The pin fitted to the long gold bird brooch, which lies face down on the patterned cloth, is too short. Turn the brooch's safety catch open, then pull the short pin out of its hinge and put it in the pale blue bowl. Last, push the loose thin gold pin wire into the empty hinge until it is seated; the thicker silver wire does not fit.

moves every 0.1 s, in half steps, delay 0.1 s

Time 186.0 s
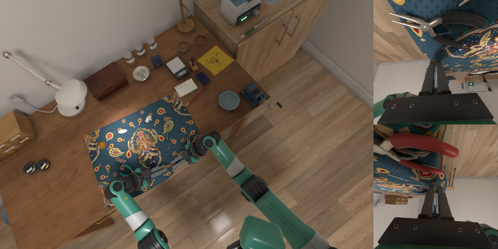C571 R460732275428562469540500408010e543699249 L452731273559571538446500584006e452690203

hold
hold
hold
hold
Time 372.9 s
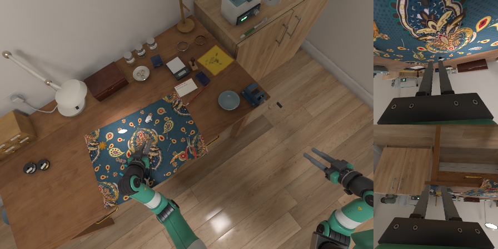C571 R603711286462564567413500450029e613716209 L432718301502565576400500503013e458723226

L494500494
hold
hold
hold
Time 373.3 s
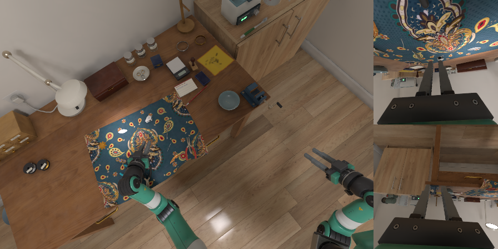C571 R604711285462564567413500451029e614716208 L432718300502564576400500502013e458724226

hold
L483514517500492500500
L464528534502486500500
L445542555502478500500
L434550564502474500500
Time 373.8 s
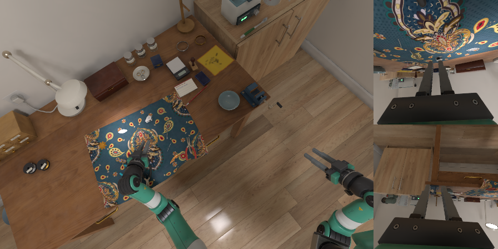C571 R604711285462564567413500451029e614716208 L430720302500564577400500500013e458724226

L438552566502474502500
L445550559502478502500
L465544546502484502500
L478534533
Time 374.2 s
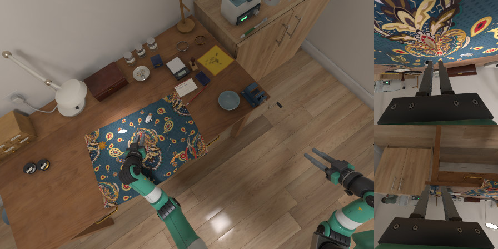C571 R604711285462564567413500451029e614716208 L421727312490564577401500487013e459723229

L489524521
L495514512
hold
hold
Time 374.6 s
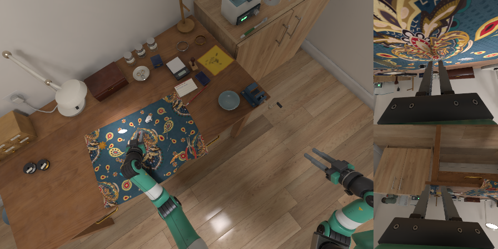C571 R604711285462564567413500451029e614716208 L418732316487563577401500483013e460723230

hold
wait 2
L500504500
L500508500
L500512500
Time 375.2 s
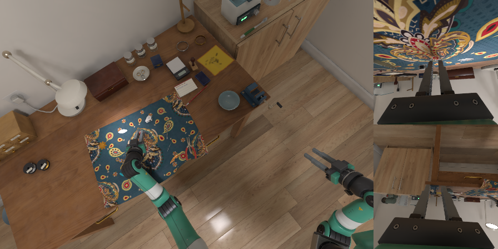C571 R604711285462564567413500451029e614716208 L418732317487563577401500483013e460723230

L500510500
L500508500
hold
hold
hold
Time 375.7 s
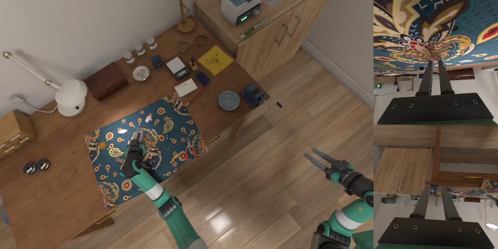C571 R604711285462564567413500451029e614716208 L418733317487563577401500483013e461723229

hold
L494506504
L488506509
L483506515
L479506517
L475506519
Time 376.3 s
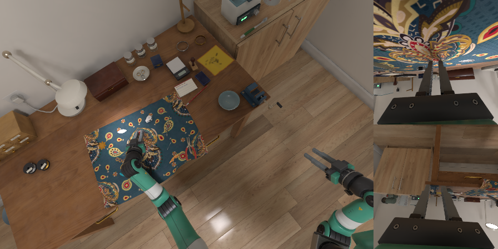C571 R604711285462564567413500451029e614716208 L417733318487562577401500483013e460722230

L475506519
L477506517
L481506515
L487506511
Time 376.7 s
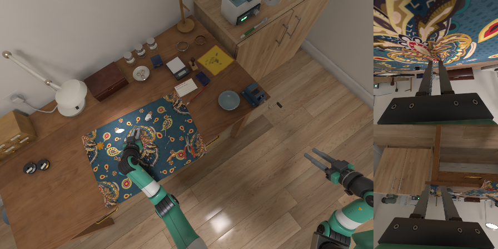C571 R604711285462564567413500451029e614716208 L413733321487563577401500483013e458719232

L490506507
L494506504
hold
hold
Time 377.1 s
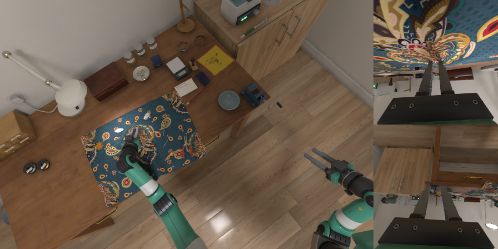C571 R604711285462564567413500451029e614716208 L412733322487563577401500483013e457717233

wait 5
L490506505
L483506509
L473506514
L469506516
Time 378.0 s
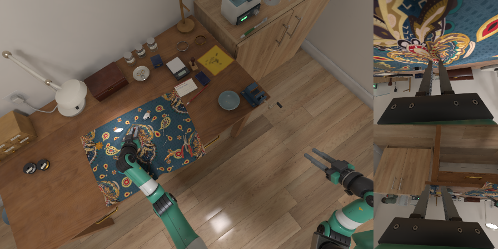C571 R604711285462564567413500451029e614716208 L411733323487562577401500483013e456716233

L467506516
L467506516
L469506514
L473506512
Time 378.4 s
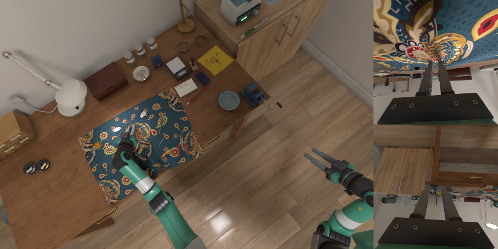C571 R604711285462564567413500451029e614716208 L406733325487563577401500483013e453711235

L479506509
L484506507
hold
hold
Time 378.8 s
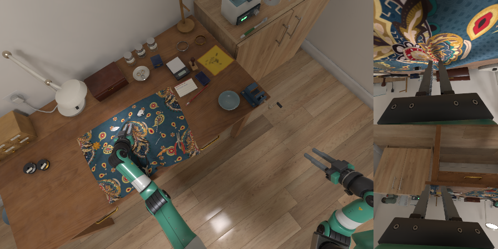C571 R604711285462564567413500451029e614716208 L403733327487562577401500483013e451707237

hold
hold
L500492498
L504476496
L514454493498496500500
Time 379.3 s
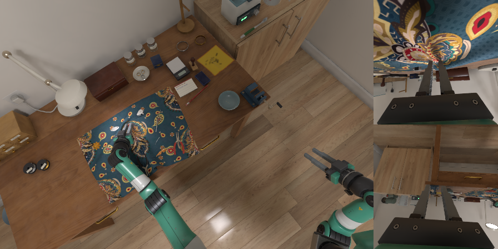C571 R604711285462564567413500451029e614716208 L402733327487563577401500483013e451707237

L526436492498494500500
L533430490498494500500
L535434490498494500500
L529444490498494498500
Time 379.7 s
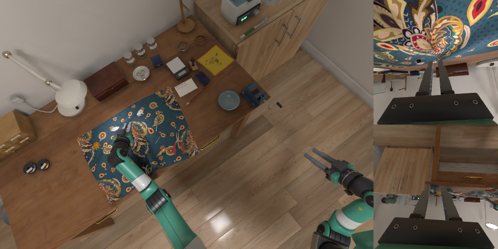C571 R604711285462564567413500451029e614716208 L405725326485563576402500481013e452707237

L524456495
L518468497
L512478497500498500500
hold
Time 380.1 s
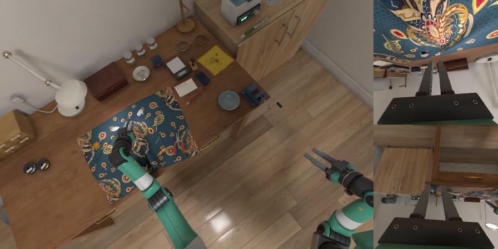C571 R604711285462564567413500451029e614716208 L409718325483564575402500478013e453707239

L504494500
hold
hold
hold
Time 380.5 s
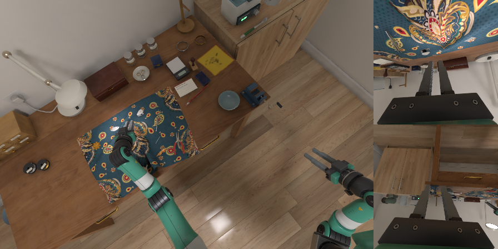C571 R604711285462564567413500451029e614716208 L410716325483564575403500478013e454707239

B501499500
B506496500
B515490500
B526482500
B537475500
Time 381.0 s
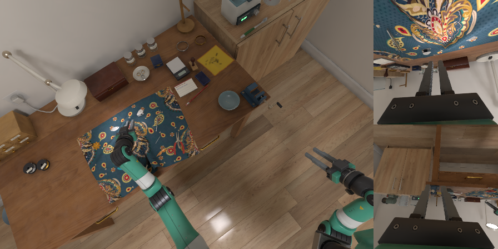C571 R606711287462564567413500451029e616716210 L412716326483564575403500478013e456707241

B545470500
B550466500
B553464500
B554463500
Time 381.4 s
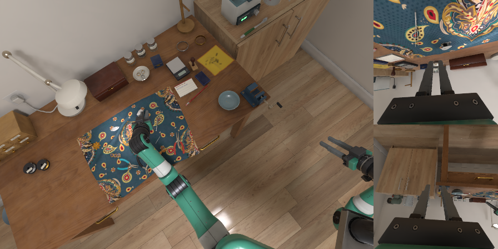C571 R624711299462564567413500451029e634716222 L430716339483564575402500478013e474707253

B552464500
B548467500
B541473500
B532479500
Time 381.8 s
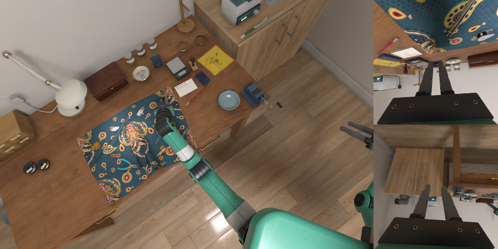C571 R646711314462564567413500451029e656716237 L453716354483564575403500478013e496707268

B522485499
B511492500
hold
hold
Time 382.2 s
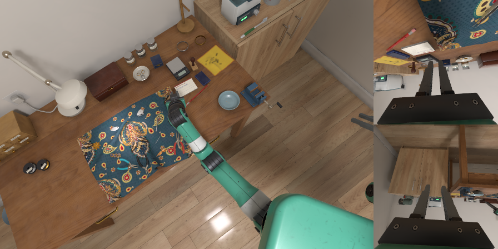C571 R657711322462564567413500451029e666716244 L463716361483564575403500478013e506707275

hold
hold
hold
hold
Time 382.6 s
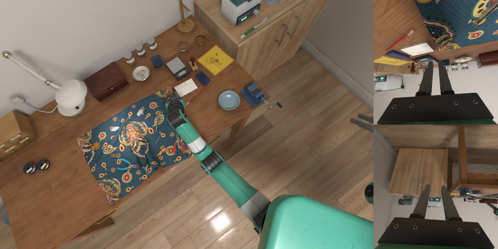C571 R656711321462564567413500451029e666716244 L462716361483564575403500478013e506707275

hold
L497516484502498500500
L496532466504494502500
L491552448506492502500
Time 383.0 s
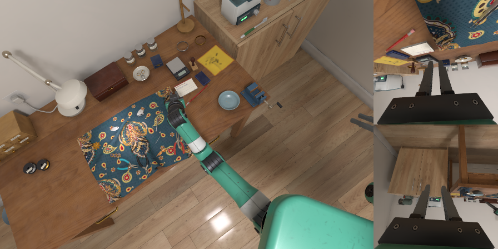C571 R656711321462564567413500451029e666716244 L462716360483564575403500478013e506707275

L490560440506490502500
L491562446506492502500
L492556458504492502500
L493546476
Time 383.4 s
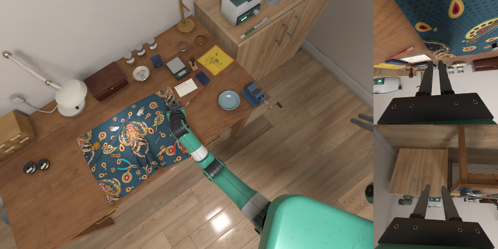C571 R656711321462564567413500451029e666716244 L461725352479561576404500473013e509718268

L495534490
L498522498
hold
L500506502
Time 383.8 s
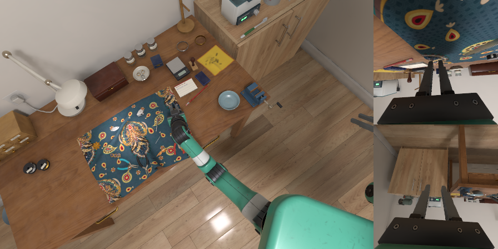C571 R656711321462564567413500451029e666716244 L460731349477560576404500471013e511722264

hold
hold
L500500500
hold
hold
